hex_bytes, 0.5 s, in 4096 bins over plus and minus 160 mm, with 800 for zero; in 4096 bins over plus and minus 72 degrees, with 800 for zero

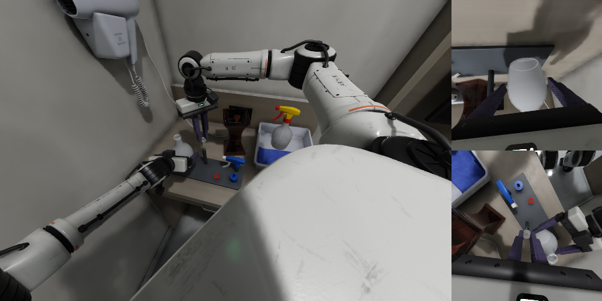R -93 394 455, 0 100 0, -83 0 -56, 18. L -192 499 459, 7 56 83, -100 0 8, 114. Base. Head -47 46. Camera 567, 0 72 69, 100 0 0

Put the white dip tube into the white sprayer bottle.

800800800800800800FFF8028007FF800800800609800800800800800
